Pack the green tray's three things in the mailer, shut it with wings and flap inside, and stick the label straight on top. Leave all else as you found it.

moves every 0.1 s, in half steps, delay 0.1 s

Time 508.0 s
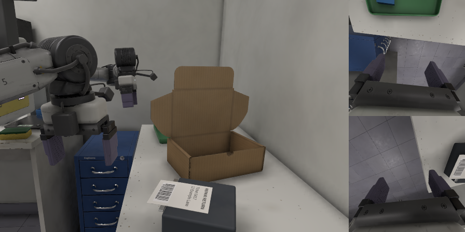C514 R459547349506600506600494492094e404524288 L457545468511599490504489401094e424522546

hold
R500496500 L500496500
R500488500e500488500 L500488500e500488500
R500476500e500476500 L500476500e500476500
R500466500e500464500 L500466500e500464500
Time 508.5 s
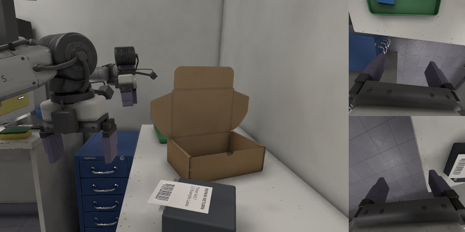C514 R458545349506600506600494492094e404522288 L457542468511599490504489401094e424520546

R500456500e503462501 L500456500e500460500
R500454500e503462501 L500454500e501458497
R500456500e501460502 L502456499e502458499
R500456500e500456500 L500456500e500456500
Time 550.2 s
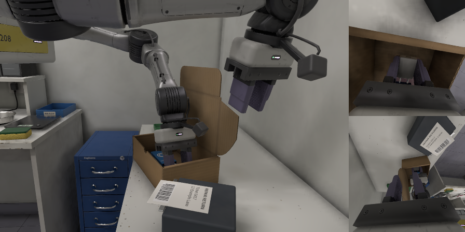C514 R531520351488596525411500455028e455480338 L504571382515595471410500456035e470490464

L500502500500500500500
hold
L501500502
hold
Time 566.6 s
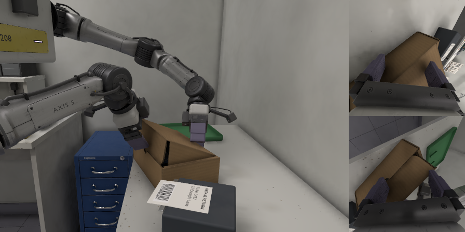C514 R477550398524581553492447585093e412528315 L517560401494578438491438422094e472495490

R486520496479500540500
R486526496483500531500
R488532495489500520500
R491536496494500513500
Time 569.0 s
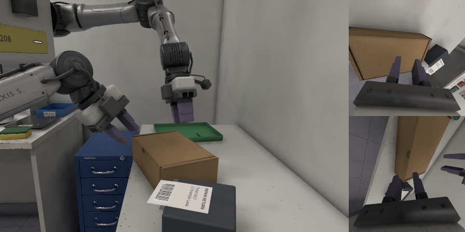C514 R475545373567572518553437556022e391531306 L506541398517594471540466415019e475457479

R524524426523562459500
R526526425525558455500
R527528427526554453500
R525528428527552450500e420568586
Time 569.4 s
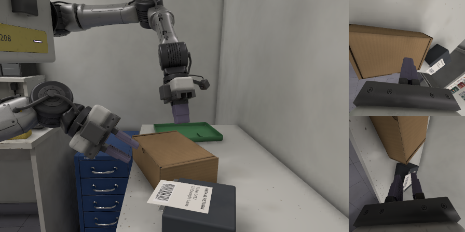C514 R481550357589546496546414521022e373541314 L505541398516594471540466415000e476457479

R522528434526544453500e434564598
R520530442523534456500e449558603
R517528453516522468500
R515522466509512483500
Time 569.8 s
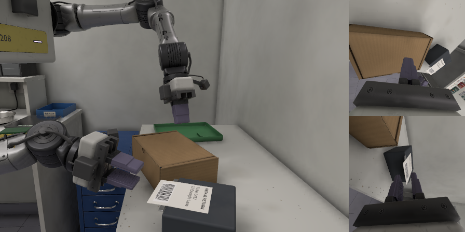C514 R485555345595520478520402498022e362552332 L505542398516594471540467415000e476457479

R511514480505506493500
hold
hold
hold
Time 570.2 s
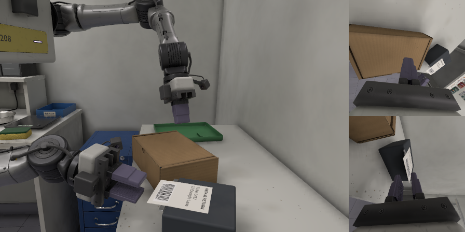C514 R486557343596517476517402495022e362554336 L505541398516594471540466415000e476457479

R500500500
hold
R504500500
R517500497
R532502495498500501500
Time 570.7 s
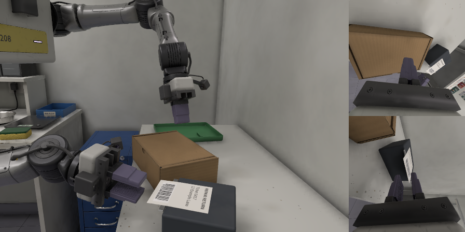C514 R487557342595517476517402495022e364554336 L505542398516594471540466415000e476457479

R542504492
R542506492e538500499
R528506493e529498497
R518504494e517498497
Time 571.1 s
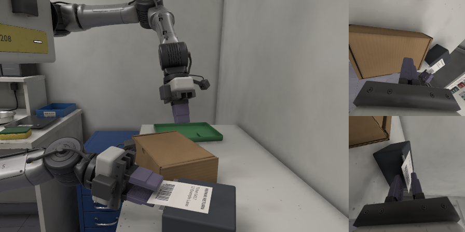C514 R495558341595518476517402496022e371554336 L506541398516594471540466415000e476457479

Re509498499
hold
R500500500500500500495
hold
hold
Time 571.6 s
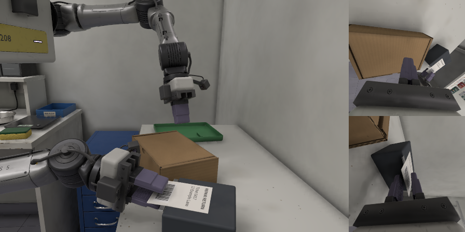C514 R496558340595518476517402496022e372554336 L505541398516594471540466415000e476457479

hold
hold
R498500501499500498495
hold
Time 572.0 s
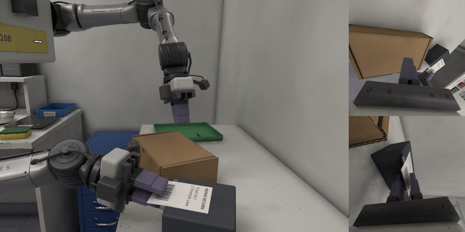C514 R496558340595517476517401496012e372554336 L505541398516594471540466415000e476457479

R500500500500500500497
hold
R502500499500500500497
R500500500
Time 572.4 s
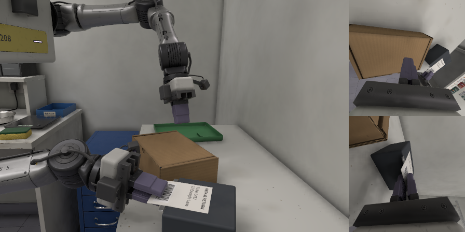C514 R496557340596516476516401496002e372554336 L505541398516594471540466415000e476457479

R500506500501500502497
hold
hold
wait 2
R480500505
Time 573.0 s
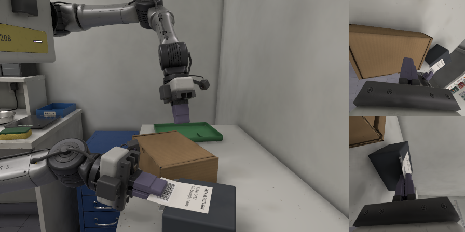C514 R496557340596516476515401496000e372554337 L505542398516594471540466415000e476457479

R462492510e470496488
R438480517e453494483
R433470516e448492486
R437460515e447492489
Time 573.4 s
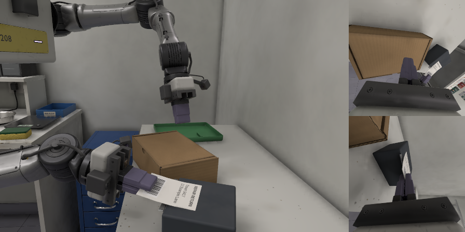C514 R488554343595517476517402496000e363553334 L505542398516594471540467415000e475457479

R440458523499498498500e448490491
R446464550497488495500e454492492
R457470581495474491500e465490492
R488478611492456491500e504488475
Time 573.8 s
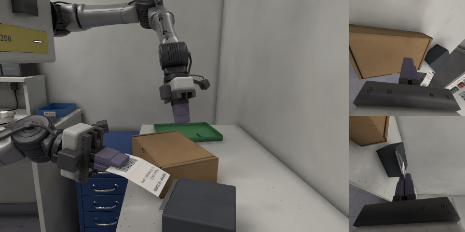C514 R476546351597515481515401498000e354551332 L505542398516594471540466415000e476457479

R520488630493442492500e550484455
R547494630497440499500e597480444
R558500624500444507500e626474446
R558502608502452511500e628470458
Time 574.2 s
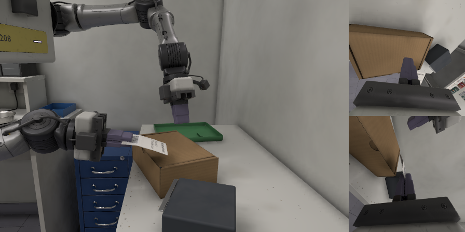C514 R480544376598512518511401506000e370548323 L505542398516594471540466415000e476457479

R552504586503462510500e613468472
R539504559502476508500e581478488
R527506535502486503500e548490500
R513506518501494502500
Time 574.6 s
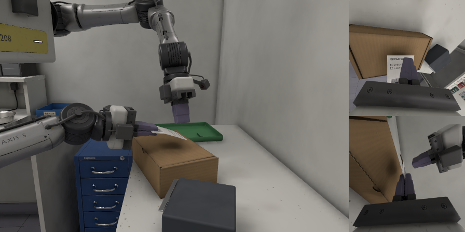C514 R489545392590517540515402508000e387544320 L506541398516594471540466415000e476457479

hold
hold
hold
R502512499 L498518501498500501500
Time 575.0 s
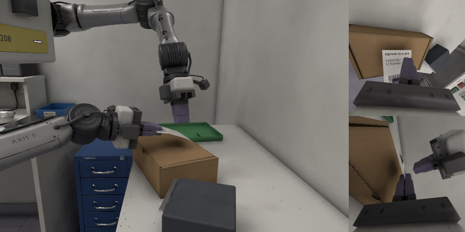C514 R490545394589517542516402508000e388544320 L505541398516594471540466415000e476457479

R500526500500498500500 L498538501
R497536499 L497554502498498504500
R497536499 L497556502498498504500
R499528498 L498550501498500504500e500534493
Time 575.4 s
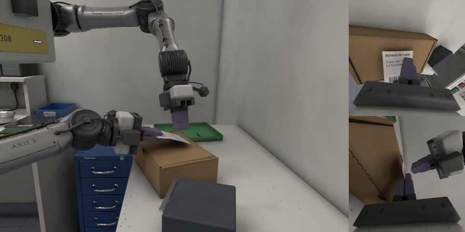C514 R490551394589517543516402508000e386545322 L505550398515594469541466415000e476465479

R500518500 L500538500
L502526499498500501500
L500516500
L500510500
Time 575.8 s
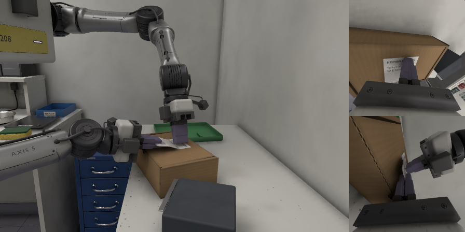C514 R490554394589517543516402508000e385546323 L505556399514594468541465416000e476468478

L500510500
L500510500501500502500
hold
hold
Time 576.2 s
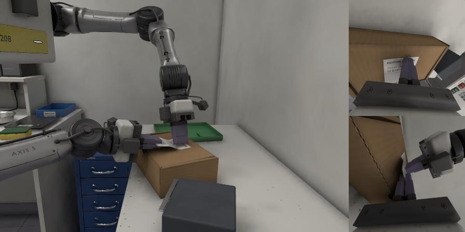C514 R490554394589517543516402508000e385546323 L505556399513594468541466416000e476469478

R500500500500500500513
hold
hold
hold
hold
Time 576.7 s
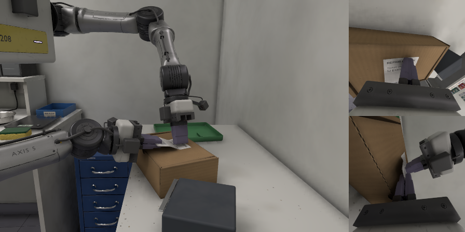C514 R490554394589517543516402508006e385546323 L505556399513594469541466416000e476469478

hold
R498500497
R486498492 L500510500501500497500
R472496484 L500510500502500492500e500504496
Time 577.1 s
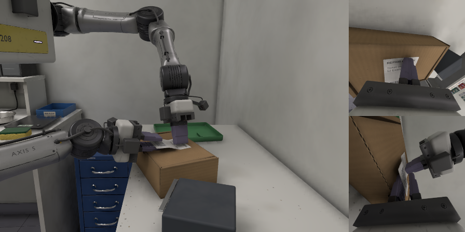C514 R490554393589517543516402508013e384546323 L505556398514594469541466415000e476468477

R462490471 L501508502506500490500e499504498
R464480458500500500540e469474455 L498506501506500490500e499506498
R480466442500500500540 L496498500502500496500
R491458429500500500540 L489490497499500503500
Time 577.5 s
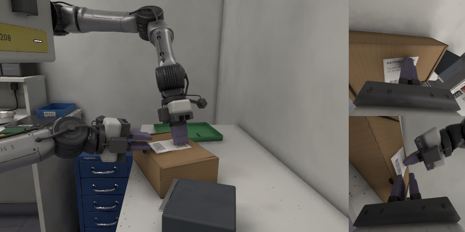C514 R484550385589517542516402508013e378541314 L505556399520594471539466415000e476468477

R497454430500500500540 L474488487497500506500
R500460440500500500540 L460494479496500509500
R501472458500500500540 L466510485496500509500
R501484474500500500540 L483520494
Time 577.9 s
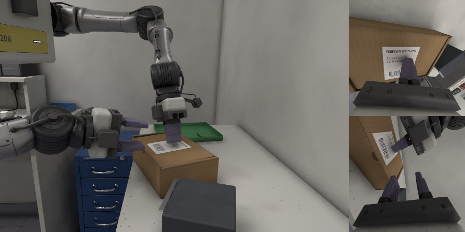C514 R483541372589518542516402508049e377532303 L499555396515594469541466415000e476469477

R501492490500500500540 L495516499501500495500
R501498497500500500538 L499506498506500487500
L497498499e500500496
L493488495502500499500e501506509
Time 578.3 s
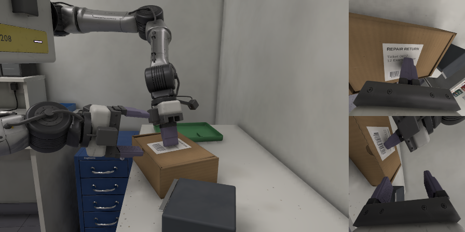C514 R483540371589518543516402508083e377530302 L498556395520594472539466415000e476468476

L475488489497500506500
L461494481494500510500
L468510484494500510500
R500500500 L482520489
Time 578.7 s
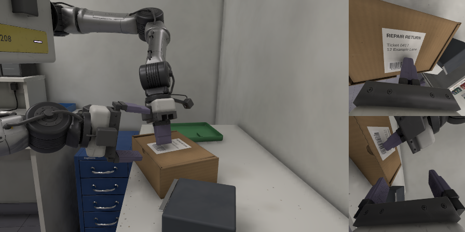C514 R483540371589518542516402508094e377530302 L492555392514594469541466416000e476470476

L495518499503500494500
L500508500507500484500
hold
L500506500502502496500
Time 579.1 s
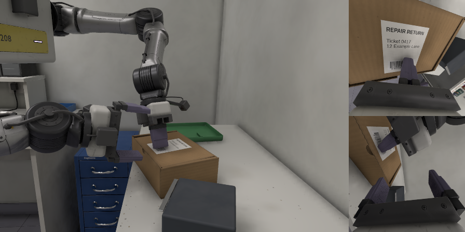C514 R483540371589518542516402508094e377530302 L492557392520594471539465415000e475470474

hold
hold
L493484508500500500540
L488458516500500500540
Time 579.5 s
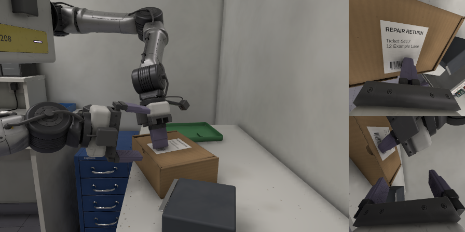C514 R483540371589518542516402508094e377530302 L491556392520594471539466414000e475469475

L484426523502500499540
L481408527502500499540e499424535
L483412526500500500540e497428534
L485430522500500500540
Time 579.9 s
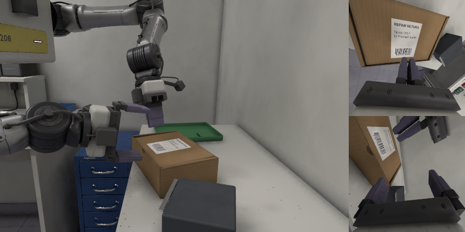C514 R483540371589518543516402508094e377530302 L487539398521594472538466414014e476456482

L490454515500500500540
L493470508500500500540
L497486502500500500540
L500494500500500500540
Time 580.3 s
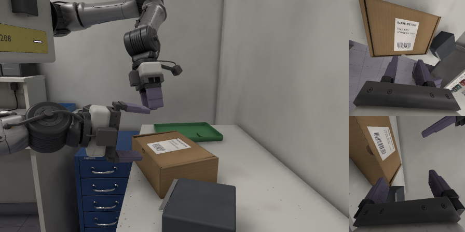C514 R483540371589518543516402508094e377530302 L486532400521594472538466414050e475451485

L500500500500500500540
L500502500500500500535
hold
L500500500
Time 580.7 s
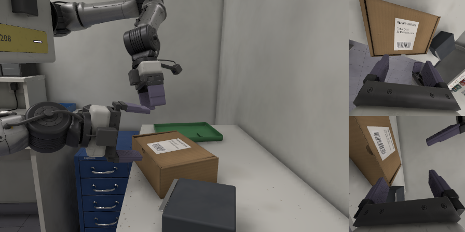C514 R483540371589518542516402508094e377530302 L486532400521594472538466414086e475451485

hold
R499496498
R497480488
R497460474
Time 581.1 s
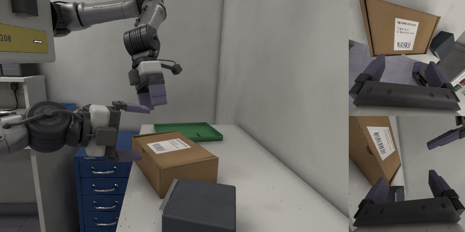C514 R483539370589518542516402508094e377529301 L486532400521594472538466414094e475451485

R497446463e501448458
R496444461e500444456
R496456470e499454466
R497472483e498472480
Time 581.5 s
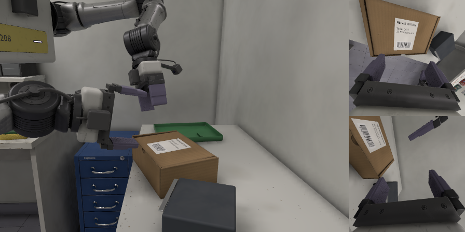C514 R482528363589518542516402508094e377519293 L486532400521594472538466414094e475451485

R499486494e499488491
Re499498498
hold
hold
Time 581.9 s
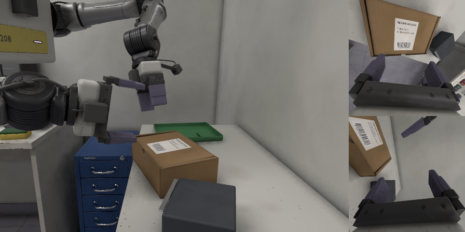C514 R482526362589518542516402508094e377517292 L486532400521594472538466414094e475451485

hold
hold
hold
hold
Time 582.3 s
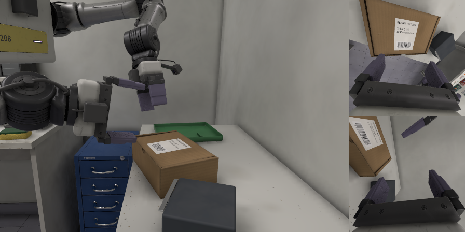C514 R482527362589518542516402508094e377517292 L486532400521594472538466414094e475451485

hold
hold
hold
hold
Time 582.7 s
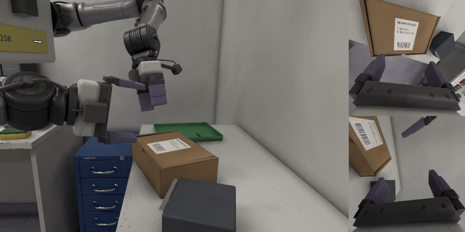C514 R482527362589518542516402508094e377517292 L486532400521594472538466414094e475451485

done
